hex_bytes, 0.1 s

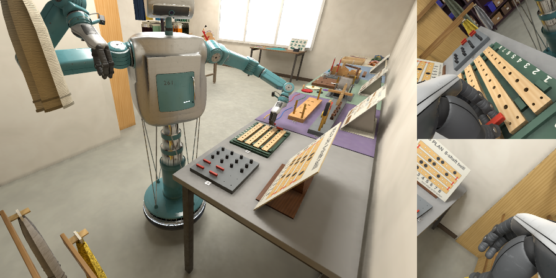R -327 163 675, 0 100 0, 72 0 -69, 33, tips 15 23 124, 24 71 125, 6 70 125. L 426 552 1177, -1 100 0, 59 1 81, 5, tips 16 -36 124, 24 -56 126, 7 -57 125. Base. Camera 595, 2 50 86, 100 -4 0

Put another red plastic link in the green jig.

800800800800800800A8C800800800800800800800800800802804821800800800FFF8008008008008008007F97FB80D800800800
